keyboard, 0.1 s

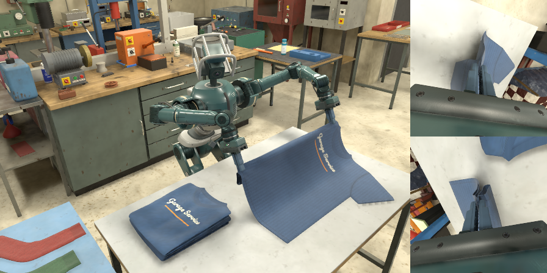R 112 731 1073, 28 89 -36, -55 45 71, 4. L 608 734 1461, 27 89 -36, 54 -45 -71, 5. Base. Camera 1724, -2 48 88, 100 4 0

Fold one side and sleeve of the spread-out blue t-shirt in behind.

R> a5 f8 w7 x4 L> a5 f8 w7 x5
